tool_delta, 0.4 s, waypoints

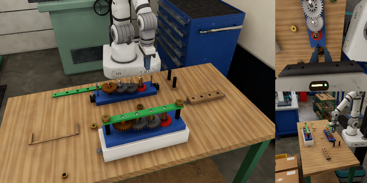R 40 584 920, 1 100 0, -28 0 96, 18. Base. Camera 724, -1 63 78, 100 1 0

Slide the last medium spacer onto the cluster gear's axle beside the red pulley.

R582483500500502500482 B500500500
